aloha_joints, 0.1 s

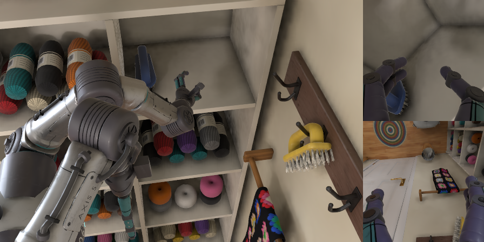R joints 161 15 67 71 -28 -111 -36, 235 -70 292, 6 0 -100, 0 100 0, 83, tips 0 -50 96, 8 49 97, -8 49 97. L joints 140 -3 -8 103 80 62 11, 405 368 112, 34 92 -17, 64 -36 -68, 36, tips 0 24 96, 8 -23 97, -8 -23 97. Torso joints 810. Camera 269 -363 798, 10 65 -75, 99 -15 0
[2.444, -0.048, -0.141, 1.799, 1.388, 1.080, 0.200, 0.43, 0.000, 0.024, 0.096, 0.008, -0.023, 0.097, -0.008, -0.023, 0.097, 2.815, 0.263, 1.176, 1.234, -0.494, -1.944, -0.621, 1.00, 0.000, -0.050, 0.096, 0.008, 0.049, 0.097, -0.008, 0.049, 0.097, 0.810]

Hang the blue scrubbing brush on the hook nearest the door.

[2.415, -0.013, -0.153, 1.710, 1.527, 1.128, -0.004, 0.43, 0.000, 0.024, 0.096, 0.008, -0.023, 0.097, -0.008, -0.023, 0.097, 2.816, 0.262, 1.176, 1.234, -0.494, -1.944, -0.621, 1.00, 0.000, -0.050, 0.096, 0.008, 0.049, 0.097, -0.008, 0.049, 0.097, 0.810]
